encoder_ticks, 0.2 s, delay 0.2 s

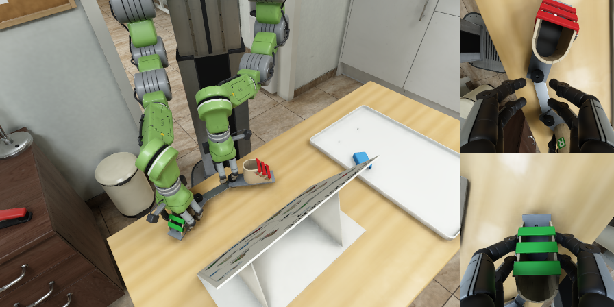R joints -7 1 70 27 139 120 -91, 560 -140 33, 0 1 -100, -55 -84 -1, 39, tips 17 -27 146, 18 28 145, -18 28 145, -18 -27 145. L joints -29 -16 73 54 58 -145 -82, 441 -4 71, 0 0 -100, 98 20 0, 36, tips 18 26 147, 18 -26 146, -18 -26 147, -18 26 146. Torso joints 683. Base. Camera 988 15 713, -69 0 -72, 11 99 -10
1972,2058,2846,2353,3633,3417,1012,39,17,-27,146,18,28,145,-18,28,145,-18,-27,145,1716,1866,2883,2658,2703,404,1120,36,18,26,147,18,-26,146,-18,-26,147,-18,26,146,683,0,0,2048

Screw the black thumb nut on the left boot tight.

1972,2058,2840,2353,3635,3414,1017,24,18,7,130,19,-21,117,-17,-22,115,-17,21,118,1717,1876,2812,2689,2654,469,1070,36,18,26,147,18,-26,147,-18,-27,147,-18,26,147,683,0,0,2048
